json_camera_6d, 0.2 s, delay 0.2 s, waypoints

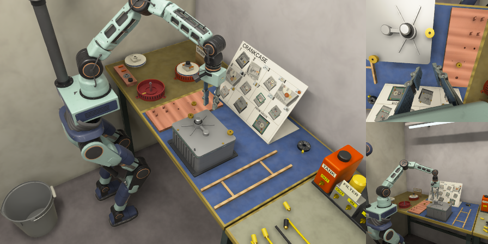R 120 -84 1397, 1 72 69, -77 -44 47, 35. Base. Camera 1061, 0 -72 -70
{"arm": {"position": [0.120, -0.084, 1.397], "rotation": [-0.643, 0.533, -0.551, -0.766, -0.439, 0.469], "gripper": 0.035}, "base": [0.000, 0.000, 0.000]}

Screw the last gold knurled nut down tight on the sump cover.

{"arm": {"position": [0.104, -0.103, 1.423], "rotation": [-0.515, 0.596, -0.616, -0.857, -0.350, 0.378], "gripper": 0.035}, "base": [0.000, 0.000, 0.000]}
